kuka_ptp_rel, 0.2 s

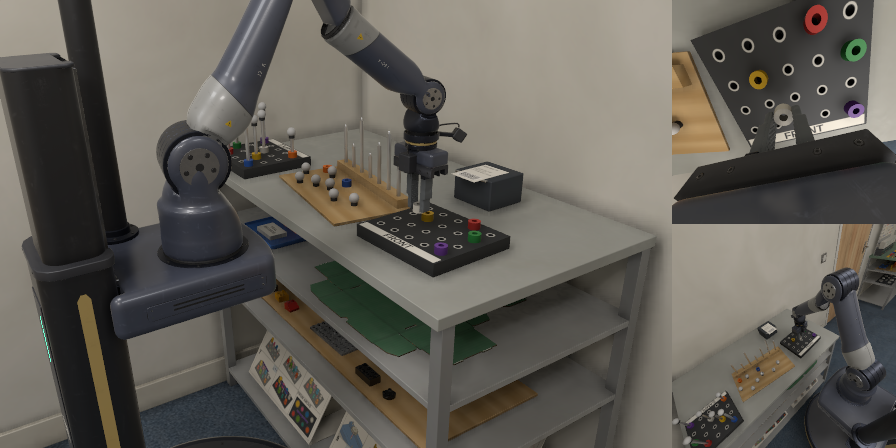R joints 11 39 91 0 51 -14, 497 -82 85, 0 0 -100, 5 -100 0, 25. Torso joints 527. Base. Camera -286 -1011 556, 49 78 -39, 84 -54 -2

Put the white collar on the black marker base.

PTP_REL {A1 1.75, A2 2.29, A3 -0.59, A4 -0.25, A5 -1.52, A6 0.90}
GRIP(14.6)
